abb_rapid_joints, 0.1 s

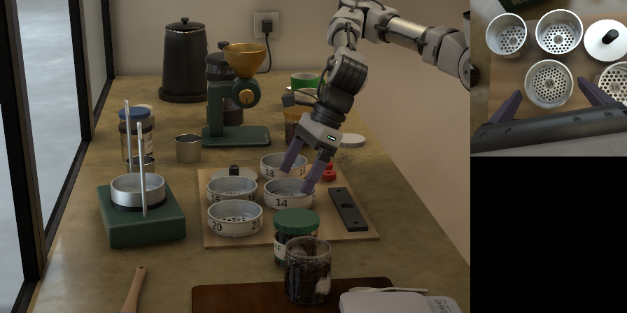R joints 47 100 -92 139 68 -72 -105, 629 161 64, 43 18 -89, 39 -92 0, 110. Torso joints 674. Base. Camera 575 1525 620, 12 -93 -35, -99 -12 -2
MoveAbsJ [47.1,99.8,-92.1,139.0,68.1,-72.4,-105.3], vmax, fine, tool0;
g_MoveTo 109.8;
Set_torso [673.6];
Set_base [0.0,0.0,0.0];

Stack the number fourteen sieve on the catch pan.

MoveAbsJ [45.9,98.6,-94.6,137.8,65.5,-71.7,-105.0], vmax, fine, tool0;
